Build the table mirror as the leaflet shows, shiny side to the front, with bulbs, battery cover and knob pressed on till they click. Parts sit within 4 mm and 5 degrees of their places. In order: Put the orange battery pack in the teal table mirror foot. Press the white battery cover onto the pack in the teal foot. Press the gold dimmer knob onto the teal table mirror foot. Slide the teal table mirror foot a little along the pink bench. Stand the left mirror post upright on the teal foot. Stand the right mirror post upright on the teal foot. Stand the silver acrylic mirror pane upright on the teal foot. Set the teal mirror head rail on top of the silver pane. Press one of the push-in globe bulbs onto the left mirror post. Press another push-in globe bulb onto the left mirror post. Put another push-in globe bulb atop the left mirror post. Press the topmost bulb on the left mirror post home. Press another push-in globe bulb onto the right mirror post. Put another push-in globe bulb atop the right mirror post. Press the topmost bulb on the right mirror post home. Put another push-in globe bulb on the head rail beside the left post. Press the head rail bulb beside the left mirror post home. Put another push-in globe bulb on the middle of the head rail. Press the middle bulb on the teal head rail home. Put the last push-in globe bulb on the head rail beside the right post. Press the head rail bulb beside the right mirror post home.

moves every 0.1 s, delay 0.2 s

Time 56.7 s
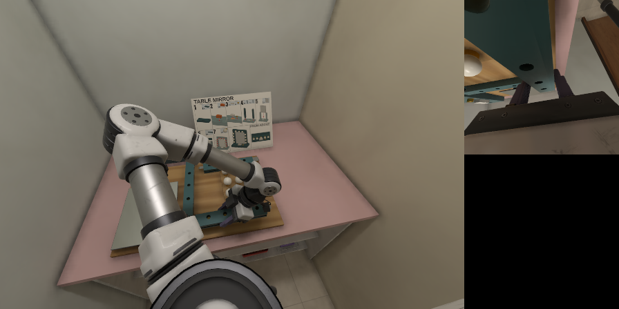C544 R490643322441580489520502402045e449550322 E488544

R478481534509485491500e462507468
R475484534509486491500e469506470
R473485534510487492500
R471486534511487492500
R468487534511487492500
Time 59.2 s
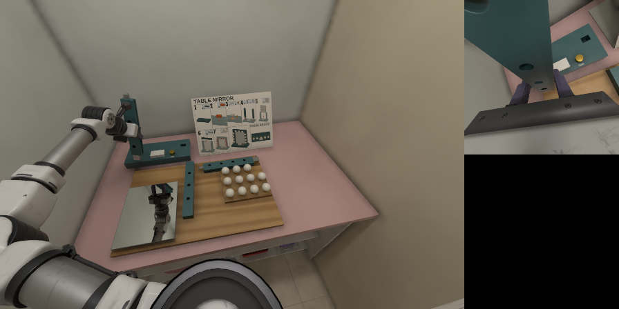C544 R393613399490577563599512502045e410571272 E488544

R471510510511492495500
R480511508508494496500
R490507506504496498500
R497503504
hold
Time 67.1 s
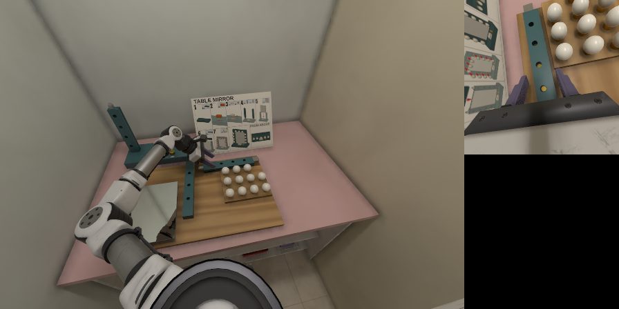C544 R478646392564575513520500402056e424602296 E488544

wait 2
R500506500500499501500
R500513500
R500517500
R500516500
R501515500
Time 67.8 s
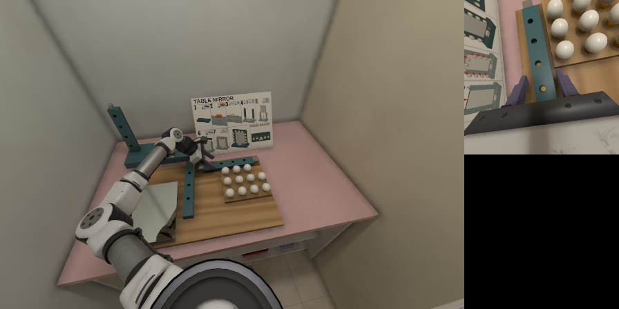C544 R478648392564576514521500402056e424603295 E488544

R501513500500500501500
R500508500
R500503500
R500501500
R500501500500500500460
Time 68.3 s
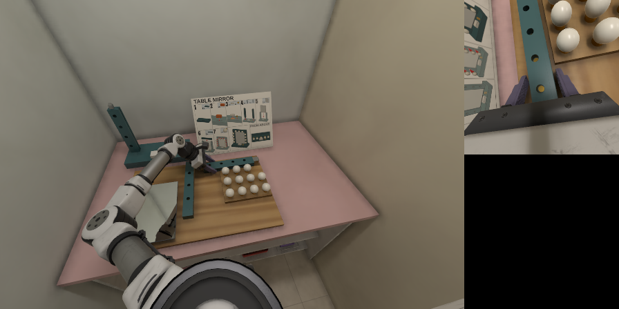C544 R478656392563576514521500402056e425606295 E488544

R500500500500500500460
R500500500500500500460
hold
hold
R500500500500500500460
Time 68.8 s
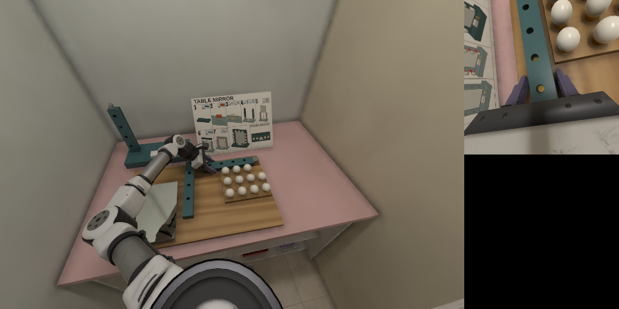C544 R478656392563576514521500402049e425606295 E488544

R500500500500500500490
R500500500500500500490
R500500500500500500490
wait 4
R500487500
R500475500
R497467503502500501500
R493466507504501503500
R488468512507504508500
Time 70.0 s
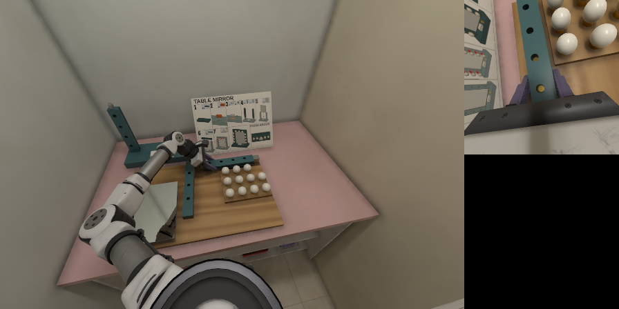C544 R478651392563577513521500402045e424603295 E488544

R483473516509506512500
R481476515510507513500
R481476513510508513500
R481476511510508513500
R481476509510508514500
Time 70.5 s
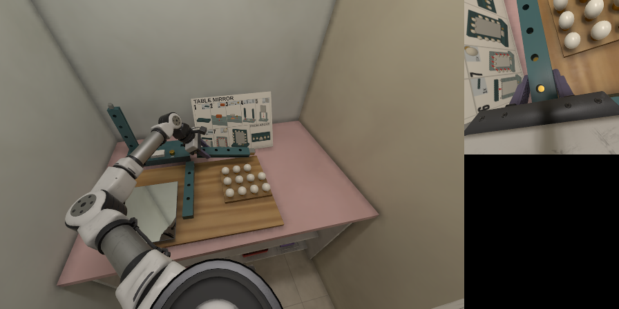C544 R471635398550584519511516402045e423591298 E488544

R481476507510508514500
R482476506509509513500
R481476506509509513500
R481476505510509513500
R482477505510509513500
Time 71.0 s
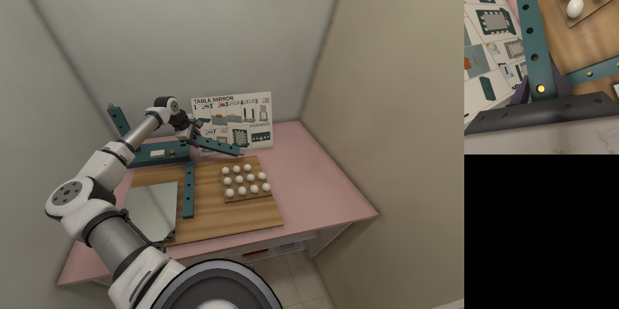C544 R461623403530591529489533406045e421579299 E488544

R483477505509509513500
R482477505509509514500
R482478505509509514500
R484478505509510513500
R485479505508510513500
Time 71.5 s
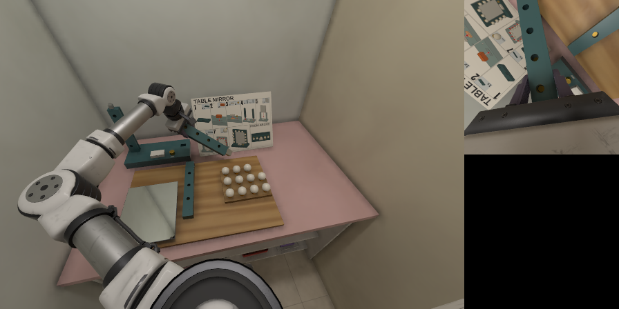C544 R451611405512590541463543417045e419570295 E488544

R485480505508510513500
R486481506508510513500
R487482506508511513500
R487484506508511513500
R488485506507511513500
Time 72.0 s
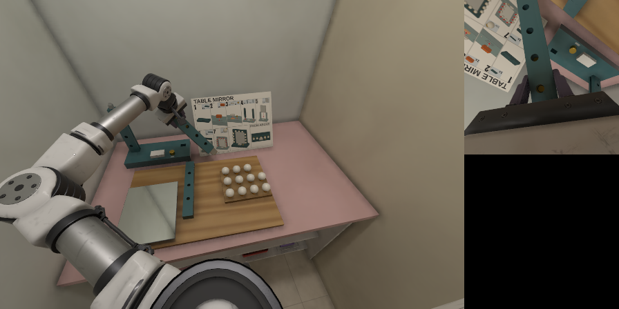C544 R443600408498584554438541433045e418563291 E488544

R490486506506511514500
R491487505506511514500
R492489505506511514500
R493491505505512514500
R495493505504512514500e498501496
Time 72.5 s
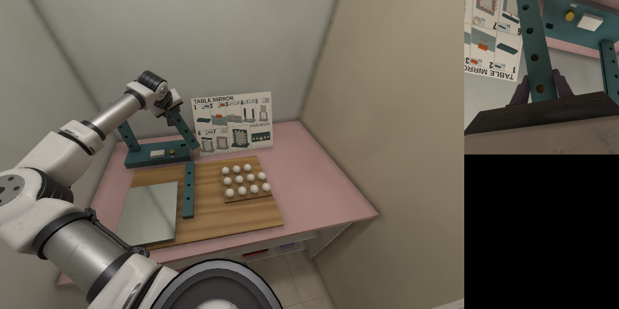C544 R437593411490576564418531451045e417560287 E488544

R496495505504511513500
R497497504504511512500
R498499503502509510500
R499501503501507508500
R501501504501504505500
